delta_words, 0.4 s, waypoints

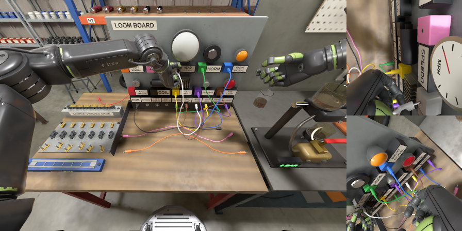R 261 190 373, -98 16 14, 21 80 57, 11, tips 18 29 106, 18 65 108, 6 44 74, -10 40 66, -22 39 60. L 28 281 510, 72 25 64, 33 -94 0, 1, tips 18 -35 106, 19 -56 108, 7 -45 62, -10 -43 56, -22 -42 50. Base. Head 0 47. Camera 542, 0 73 68, 100 0 0

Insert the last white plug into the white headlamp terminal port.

R right 0t500500500i500500500m500500500r500500500l500500500 L left 7 up 4 away 3 close 1t501494497i501506497m500500501r500500500l500500500 B500500500 E501500
